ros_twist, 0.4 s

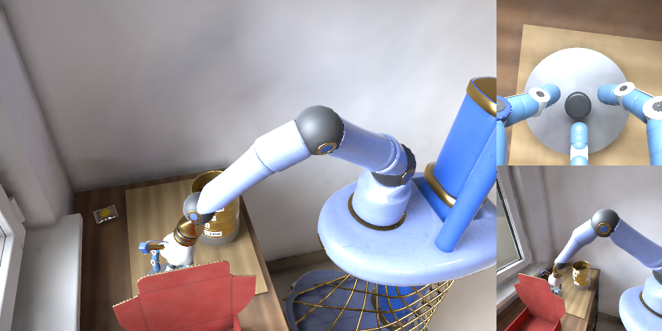R 658 44 63, 41 3 -91, -32 -93 -18, 41, tips 0 -29 147, 24 14 147, -24 14 146. Base. Camera 604 665 1005, -18 -71 -68, -97 22 2

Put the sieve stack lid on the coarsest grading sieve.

twist: {linear: {x: 0.001, y: 0.000, z: -0.034}, angular: {x: 0.00, y: 0.00, z: 0.00}}
gripper: {position: 0.041}
thumb: {thumb_x: 0.000, thumb_y: 0.000, thumb_z: 0.000}
index: {index_x: 0.000, index_y: 0.000, index_z: 0.000}
middle: {middle_x: -0.002, middle_y: 0.002, middle_z: 0.001}
cmd_vel: {linear: {x: 0.000, y: 0.000}, angular: {z: 0.000}}
